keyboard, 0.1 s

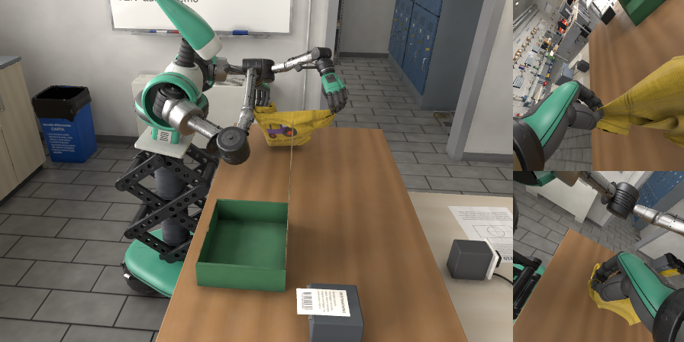R -8 596 1550, -6 100 0, 27 2 96, 0, tips 18 43 123, 21 57 126, 5 56 126, -13 49 122, -28 51 110. L 297 594 1529, 21 98 -2, -17 5 98, 0, tips 16 -46 122, 20 -58 126, 4 -55 124, -13 -51 122, -28 -53 110. Base. Camera 1597, 0 49 87, 100 -1 0

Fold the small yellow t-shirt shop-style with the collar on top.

-
